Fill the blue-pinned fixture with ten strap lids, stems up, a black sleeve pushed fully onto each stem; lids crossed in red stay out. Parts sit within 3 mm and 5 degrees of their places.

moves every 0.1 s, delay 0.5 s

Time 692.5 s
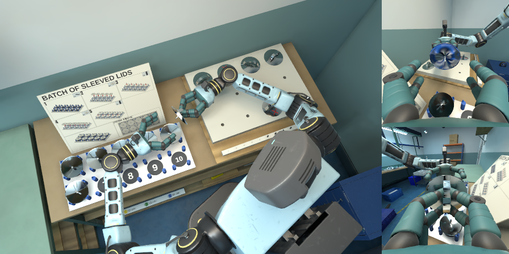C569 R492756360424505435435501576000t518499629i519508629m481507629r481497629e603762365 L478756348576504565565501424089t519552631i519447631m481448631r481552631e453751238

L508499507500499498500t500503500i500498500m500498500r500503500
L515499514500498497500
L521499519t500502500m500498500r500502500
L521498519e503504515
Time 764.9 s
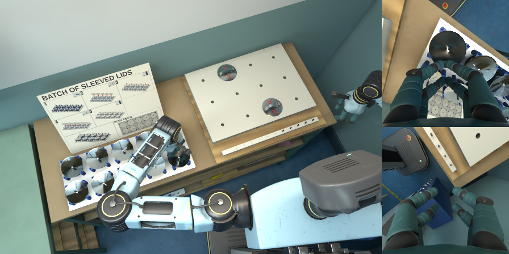C569 R645762365500600500525500597025t518479631i519521631m481521632r481479631e697726312 L477784334501600500437501423000t519508630i519492631m481495630r481506630e452709263

L417499464
L418499464
L421500465
L434503470
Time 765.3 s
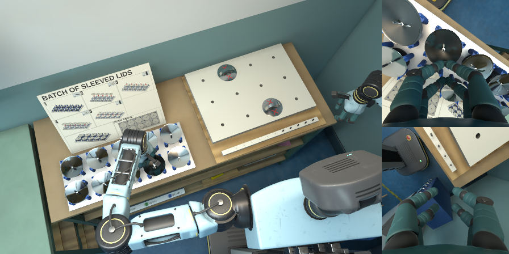C569 R645762365500600500525500597025t518479631i519521631m481521631r481479631e697725312 L451783323501600500437501423000t519508630i519492631m481495630r481506630e455706250

L450507477
L470507486
L485505493
hold
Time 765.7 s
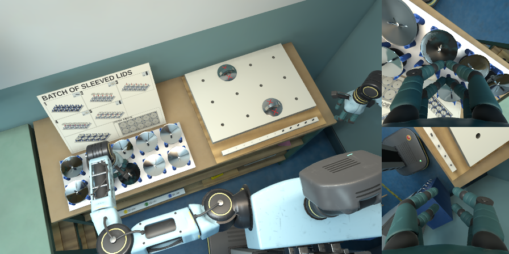C569 R645762365500600500525500597025t518479631i519521631m481521631r481479631e697725312 L425783312502600500437501423000t519508630i519492631m481495630r481506630e456705246

hold
hold
hold
hold
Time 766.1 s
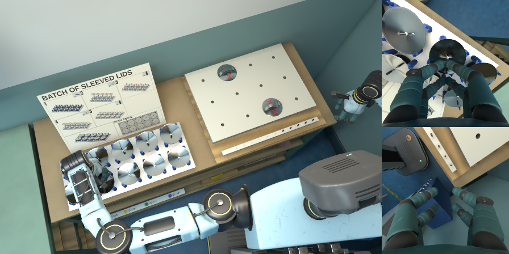C569 R645762365500600500525500597025t518479631i519521631m481521632r481479631e697725312 L412785307501600500437501423000t519508630i519492631m481495630r481506630e455706249

L501499499
L502499499
hold
L502499500
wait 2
L500502500
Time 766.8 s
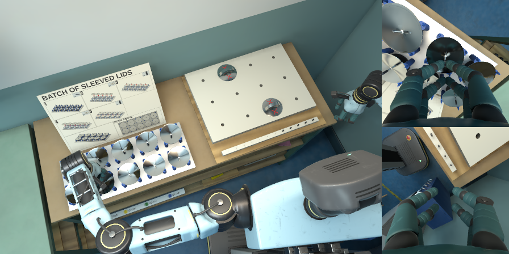C569 R645762365500600500525500597025t518479631i519521631m481521632r481479631e697725312 L411786306501600500437501423000t519508630i519492631m481495630r481506630e455706249

L500505500
L500508500
L500508500
L500506499
hold
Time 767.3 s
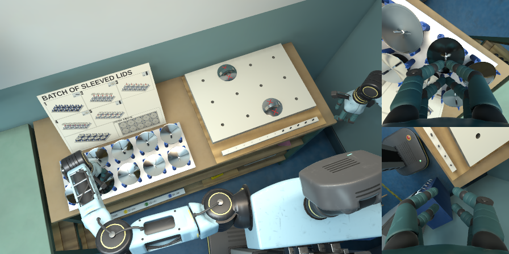C569 R645762365500600500525500597025t518479631i519521631m481521631r481479631e697725312 L412786307501600500437500423000t519508630i519492631m481495630r481506630e455706249

L501501499
hold
hold
hold
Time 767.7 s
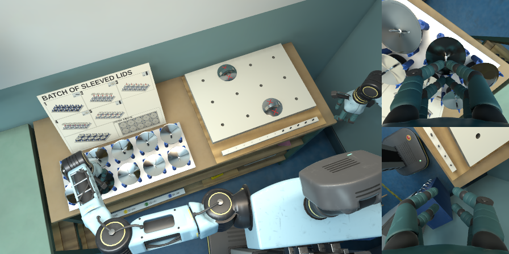C569 R645762365500600500525500597025t518479631i519521631m481521632r481479631e697725312 L411788307501600500437501423000t519508630i519492631m481495630r481506630e455706250

L501502499t500482491i500529482m500526483r500475484
L501505499t500477486i500535474m500533475r500468476
L501506500i500536473r500467475
L501507500m500533474
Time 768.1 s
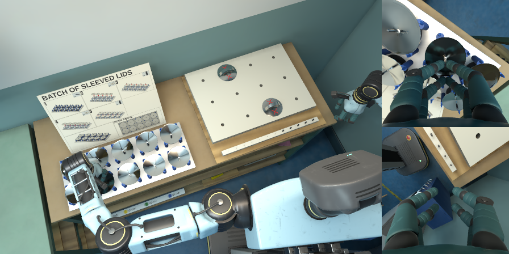C569 R645762365500600500525500597025t518479631i519521631m481521631r481479631e697725312 L411789307501600500437500423000t519508630i519492631m481495630r481506630e455706250

L500506500
L500507500
L500507500
L500508500
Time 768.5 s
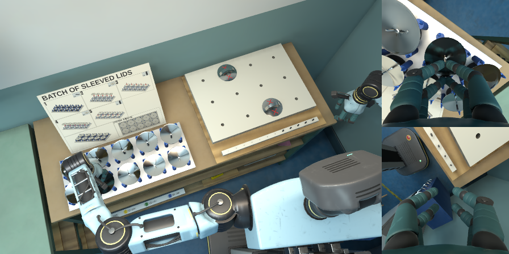C569 R645762365500600500525500597025t518479631i519521631m481521632r481479631e697725312 L411790307501600500437501423000t519507630i519492631m481496630r481506630e455706251

hold
hold
hold
L500504499t499482491i500528482m500526482r500474483e500503498
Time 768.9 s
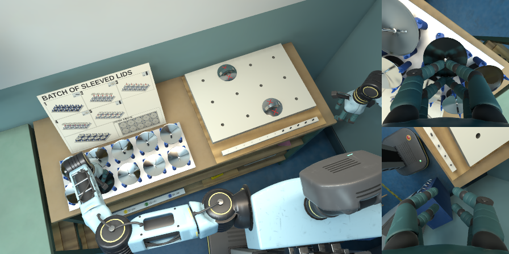C569 R645762365500600500525500597025t518479631i519521631m481521632r481479631e697725312 L411791307501600500437501423000t519507630i519492630m481496630r481506630e454707252

L500501499t500494497i500510495m500510495r500491495e501503496
L500499499t500501500i500499500m500499500r500501500
L500496499t500503500i500497500m500497500r500503500
L500488499t500505500i500495500m500495500r500504500
L504480500t500506500i500494500m500492500r500506500
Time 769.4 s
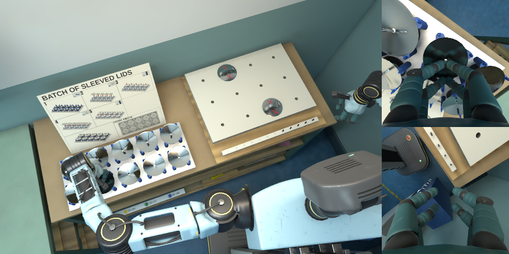C569 R646762365500600500525500597025t518479631i519521631m481521631r481479631e697725312 L411792307501600500437500423000t519507630i519493630m481496630r481506630e454707252

L519475506
L538475514t500502501i500498501r500504501
L557482522m500497501
L570490527
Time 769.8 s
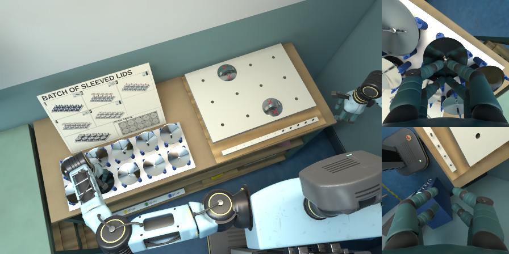C569 R645762365500600500525500597025t518479631i519521631m481521632r481479631e697726312 L411791307501600500437500423006t519511630i519489630m481493630r481509630e455707251

L578496530r500501500
L582499531e497503508
L583500531e495505514
L584500531e493508523
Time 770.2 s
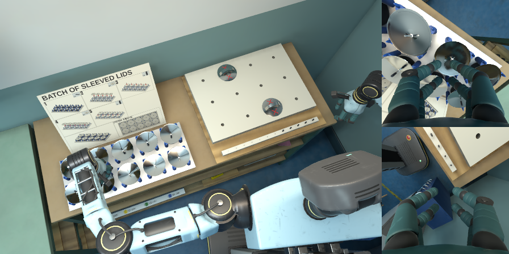C569 R645762365500600500525500597025t518479631i519521631m481521632r481479631e697726312 L420784311500600500437500423014t519515631i519485631m481486631r481514631e456706247

L584501531
L584501531i500499500
L584501530
L585500528
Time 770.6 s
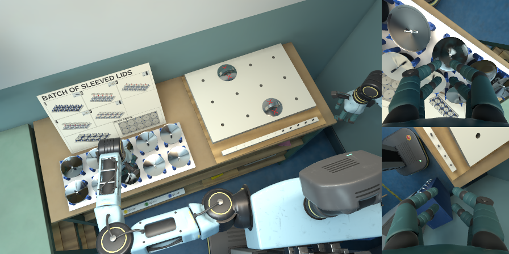C569 R645762365500600500525500597025t518479631i519521631m481521632r481479631e697726312 L445783321499600500437500423014t519515631i519485631m481485631r481515631e455706248

L585501527
L586501526
L585501525e511516573
L586501524e518515576
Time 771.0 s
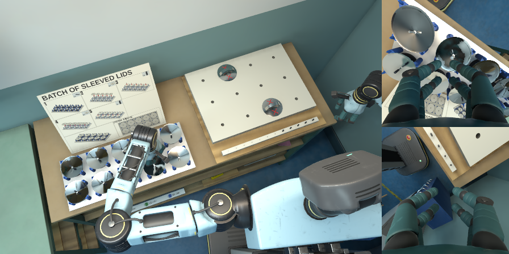C569 R645762365500600500525500597025t518479631i519521631m481521632r481479631e697726312 L471783331499600500437500423014t519515631i519485631m481485631r481515631e453708260

L585501523e526513577
L586501522
L586501521
L587501519
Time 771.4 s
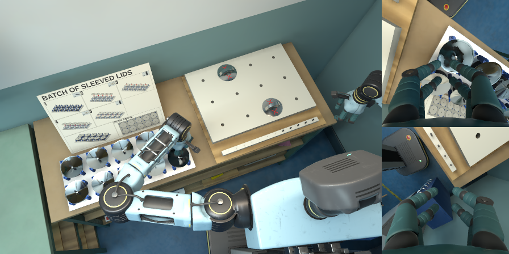C569 R645762365500600500525500597025t518479631i519521631m481521632r481479631e697726312 L498784340500600500437500423014t519515631i519485631m481485631r481515631e453713280

L587501518
L587501518e564511558
L587501517e571508552
L587501517
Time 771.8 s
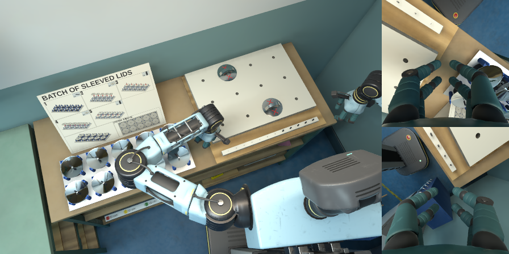C569 R645762365500600500525500597025t518479631i519521631m481521631r481479631e697726312 L524784348500600500437499423014t519515631i519485631m481485631r481515631e463718305

L587502517
L586502517
L585505516
L580509515501500499500
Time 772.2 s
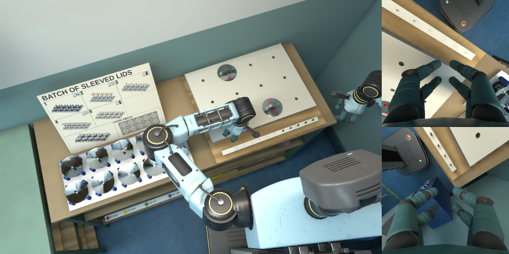C569 R645762365500600500525500597025t518479631i519521631m481521631r481479631e697726312 L552785354500600499437499423014t519515631i519485631m481485631r481515631e482722324

L562518511
L540526507e545509498
L519523503
hold
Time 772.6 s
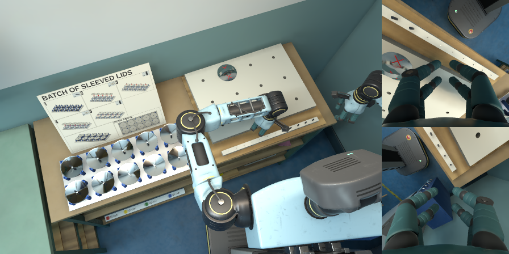C569 R646762365500600500525500597025t518479631i519521631m481521632r481479631e698725312 L579786360499600499437499423014t519515631i519485631m481485631r481515631e508724335

hold
hold
hold
hold
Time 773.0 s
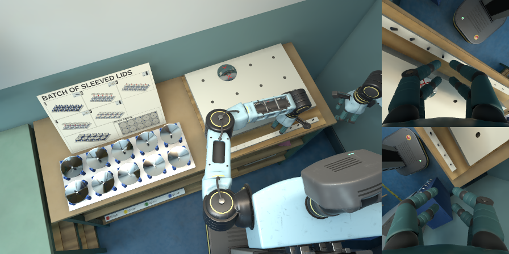C569 R646762365500600500525500597025t518479631i519521631m481521631r481479631e697726312 L596792363499600499437499422014t519515631i519485631m481485631r481515631e525727335

hold
hold
L498500499
hold
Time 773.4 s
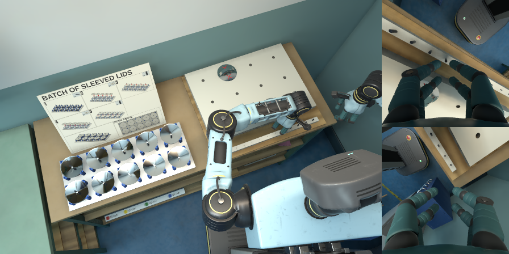C569 R645762365500600500525500597025t518479631i519521631m481521631r481479631e697726312 L596794364500600500437500423014t519515631i519485631m481485631r481515631e526727335

L498500498
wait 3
L499503499
L499508499
L499511499
L499510499
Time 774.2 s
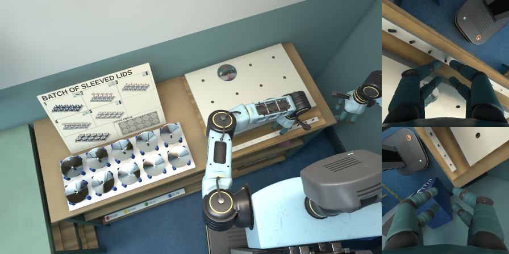C569 R645762365500600500525500597025t518479631i519521631m481521631r481479631e697726312 L596794364500600500437500423014t519515631i519485631m481485631r481515631e525727335

L499507499
hold
hold
hold
hold
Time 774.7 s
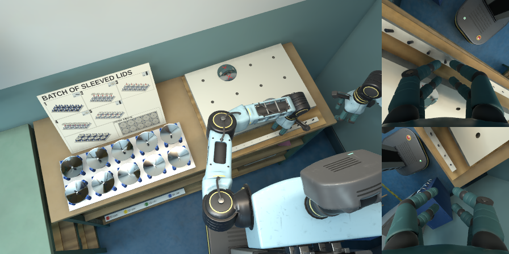C569 R646762365500600500525500597025t518479631i519521631m481521631r481479631e697726312 L596796364500600500437500423014t519515631i519485631m481485631r481515631e526729335

Lt500495500i500506500m500506500r500495500
hold
Lt500495500i500506500m500506500r500495500
Lt500495500i500506500m500506500r500495500
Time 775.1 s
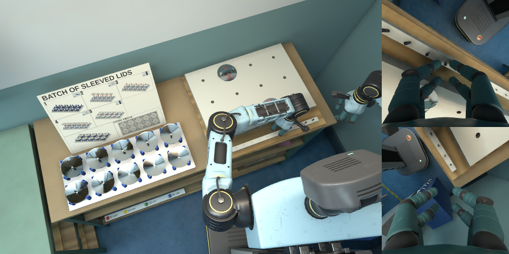C569 R645762365500600500525500597025t518479631i519521631m481521632r481479631e697726312 L596798364500600500437500423014t519515631i519485631m481485631r481515631e526729335

Lt500495500i500506500m500506500r500495500
Lt499500500i500501500r500495500
Lt500496498i500506497m500504498r500497498
Lt500491496i500514493m500511494r500490495
Lt500487493i500520489m500518489r500483490
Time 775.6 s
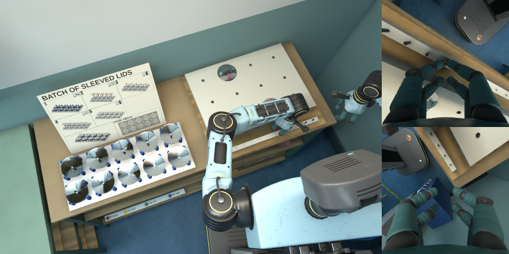C569 R645762365500600500525500597025t518479631i519521631m481521632r481479631e697726312 L596798364500600500437500423003t519510631i519490632m481491632r481510631e526729334

Lt500486493i500521489m500518489r500482490
Lm500518490
hold
hold
